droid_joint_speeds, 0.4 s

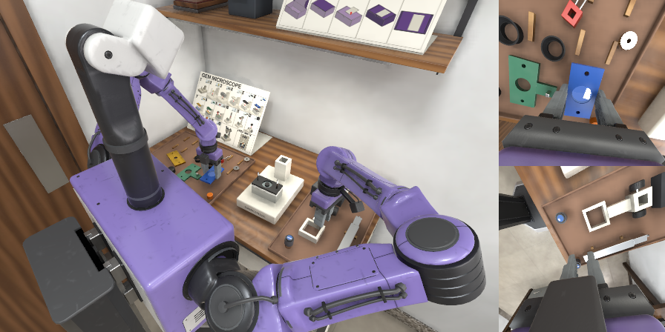R joints 130 43 51 115 -43 -84 -8, 450 -170 172, 0 0 -100, 100 0 0, 22. L joints 143 32 0 117 -42 -37 -127, 428 335 45, 1 0 -100, 30 -95 1, 51. Torso joints 824. Base. Camera -64 -403 812, 53 55 -64, 72 -69 0

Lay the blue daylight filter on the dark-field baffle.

[0.00, 0.00, 0.00, 0.00, 0.00, 0.00, 0.00, 0.76, 0.09, 0.01, -0.01, 0.02, 0.05, -0.08, -0.01, 0.56, 0.000, 0.000, 0.000, 0.000]
